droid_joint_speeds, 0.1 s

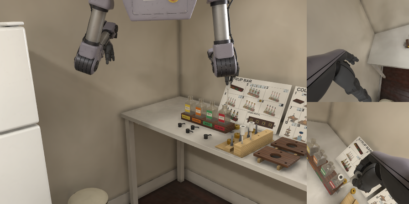R joints -12 6 109 -11 -64 29, 409 -341 302, 0 0 -100, 91 -41 0, 12, tips 15 33 124, 22 60 125, 5 61 125, -12 43 56, -28 40 50. L joints -5 20 128 15 -84 12, 430 331 436, 0 0 -100, -100 0 0, 96, tips 15 12 123, 26 -105 124, 5 -106 125, -16 -106 122, -40 -102 103. Torso joints 772. Base. Camera -1281 -78 703, 95 9 -29, 8 -100 -4

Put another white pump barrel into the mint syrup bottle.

[0.56, -0.34, -0.32, 0.06, -0.15, -0.68, 1.00, 0.000, 0.000, 0.000, 0.000, 0.000, 0.000, 0.000, 0.000, 0.000, 0.000, 0.000, 0.000, 0.000, 0.000, 0.000, 0.00, 0.00, 0.00, 0.00, 0.00, 0.00, 0.00, 0.000, 0.000, 0.000, 0.000, 0.000, 0.000, 0.000, 0.000, 0.000, 0.000, 0.000, 0.000, 0.000, 0.000, 0.000, 0.000, 0.000, 0.000, 0.00]
